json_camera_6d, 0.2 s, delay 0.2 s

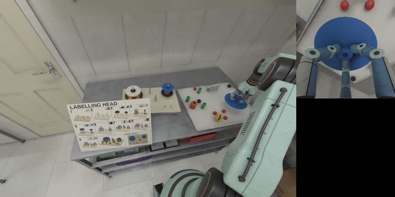R 598 6 777, 1 65 76, -41 -69 59, 26, tips 0 -21 147, 16 10 146, -20 12 146. Base. Head -12 50. Camera 1564, 0 -65 -76
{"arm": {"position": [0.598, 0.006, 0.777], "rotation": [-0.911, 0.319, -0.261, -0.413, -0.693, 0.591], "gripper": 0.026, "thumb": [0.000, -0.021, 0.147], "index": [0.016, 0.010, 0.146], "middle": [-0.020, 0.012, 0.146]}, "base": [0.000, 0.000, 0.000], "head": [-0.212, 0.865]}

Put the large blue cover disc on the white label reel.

{"arm": {"position": [0.483, -0.014, 0.785], "rotation": [-0.921, 0.297, -0.252, -0.389, -0.702, 0.597], "gripper": 0.011, "thumb": [0.000, -0.010, 0.142], "index": [0.004, 0.003, 0.139], "middle": [-0.006, 0.004, 0.139]}, "base": [0.000, 0.000, 0.000], "head": [-0.212, 0.865]}
